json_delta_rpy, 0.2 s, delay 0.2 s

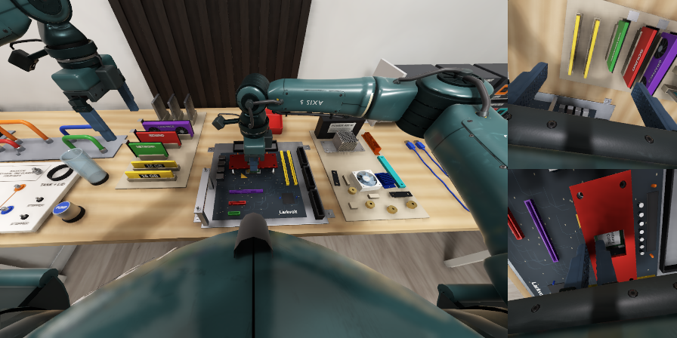R 434 0 57, 0 0 -100, 100 4 0, 11. L 460 317 192, 0 0 -100, 100 3 0, 110. Base. Head 0 50. Camera 106 0 427, 64 0 -77, 0 -100 0

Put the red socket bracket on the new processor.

{"right": {"position": {"x": 1.0, "y": 0.4, "z": -5.7}, "grip": 0.06}}
